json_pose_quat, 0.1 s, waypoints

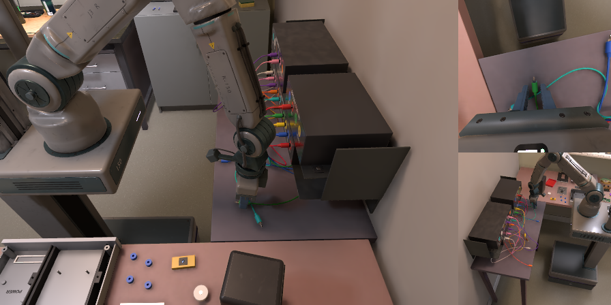R 483 -105 823, -10 1 -99, 10 99 0, 24. Base. Camera 476 -540 1427, -4 71 -70, 100 1 -4
{"arm": {"position": [0.483, -0.105, 0.823], "rotation": [0.052, -0.052, -0.997, -0.003], "gripper": 0.024}, "base": [0.000, 0.000, 0.000]}

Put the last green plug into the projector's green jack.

{"arm": {"position": [0.483, -0.106, 0.817]}, "base": [0.000, 0.000, 0.001]}
